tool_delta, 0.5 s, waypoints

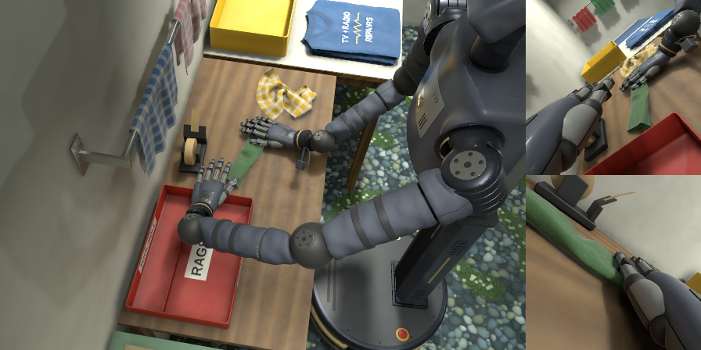R 51 1364 992, -42 89 19, -81 -46 37, 28, tips 55 105 73, 27 143 97, 4 153 102, -17 145 98, -40 123 85. L -83 1217 706, 6 93 37, -18 37 -91, 30, tips 56 -104 74, 27 -144 97, 4 -153 102, -17 -144 98, -40 -123 85. Base. Camera 2099, 3 84 54, 100 -3 0

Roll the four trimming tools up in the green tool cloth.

R501511510501499500501t501498503i500500500m500500500r500500500l500500500 L499500500500500500499t501500500i500500500m500500500r500500500l500500500
